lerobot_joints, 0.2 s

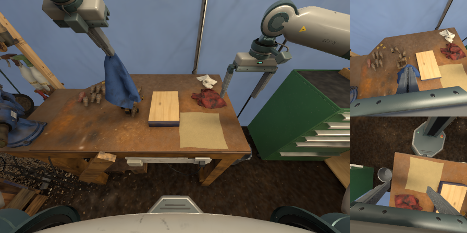R joints 105 51 -89 113 -77 98 -117, 537 -271 304, 0 0 -100, 0 100 0, 128. L joints 116 49 -82 117 -90 95 -112, 594 239 457, 50 -1 -86, -1 -100 1, 2. Torso joints 774. Base. Head 0 50. Camera 132 1 643, 64 0 -77, 0 -100 0
{"right_j1.pos": 104.6, "right_j2.pos": 51.3, "right_j3.pos": -89.0, "right_j4.pos": 113.4, "right_j5.pos": -76.7, "right_j6.pos": 97.6, "right_j7.pos": -117.0, "right_grip.pos": 100, "left_j1.pos": 115.9, "left_j2.pos": 48.7, "left_j3.pos": -81.6, "left_j4.pos": 117.3, "left_j5.pos": -90.2, "left_j6.pos": 95.4, "left_j7.pos": -111.7, "left_grip.pos": 1, "t1.pos": 774.2, "forward.pos": 0.0, "left.pos": 0.0, "turn_left.pos": 0.0, "pan.pos": 0.1, "tilt.pos": 50.0}

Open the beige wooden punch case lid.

{"right_j1.pos": 104.6, "right_j2.pos": 51.3, "right_j3.pos": -89.0, "right_j4.pos": 113.3, "right_j5.pos": -76.7, "right_j6.pos": 97.6, "right_j7.pos": -117.0, "right_grip.pos": 100, "left_j1.pos": 116.0, "left_j2.pos": 48.9, "left_j3.pos": -81.6, "left_j4.pos": 117.4, "left_j5.pos": -90.0, "left_j6.pos": 95.7, "left_j7.pos": -111.9, "left_grip.pos": 0, "t1.pos": 774.2, "forward.pos": 0.0, "left.pos": 0.1, "turn_left.pos": 0.0, "pan.pos": 0.2, "tilt.pos": 50.0}
